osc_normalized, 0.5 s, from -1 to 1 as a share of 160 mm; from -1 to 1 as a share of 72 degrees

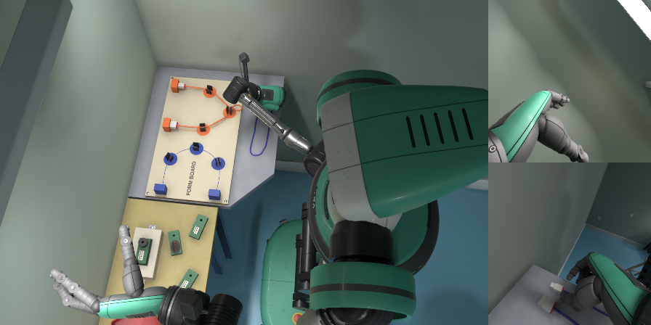R 227 -481 46, 0 -39 -92, -100 -3 1, 13, tips 15 27 125, 15 66 125, 6 44 74, -10 40 66, -21 39 60. L 461 218 702, 65 -76 2, -76 -65 0, 96, tips 15 12 123, 21 -106 124, 4 -106 125, -13 -107 122, -28 -104 102. Base. Camera 181 371 1440, 8 -40 -91, -99 -9 -4

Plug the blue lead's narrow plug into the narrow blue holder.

[-0.023, -0.065, -0.183, -0.005, -0.001, -0.002, 0.73, 0.000, 0.000, 0.000, 0.000, 0.000, 0.000, 0.000, 0.000, 0.000, 0.000, 0.000, 0.000, 0.000, 0.000, 0.000, 0.000, 0.000, 0.000, 0.000, 0.000, 0.000, -1.00, 0.000, 0.000, 0.000, 0.000, 0.000, 0.000, 0.000, 0.000, 0.000, 0.000, 0.000, 0.000, 0.000, 0.000, 0.000, 0.000, 0.000, 0.000]
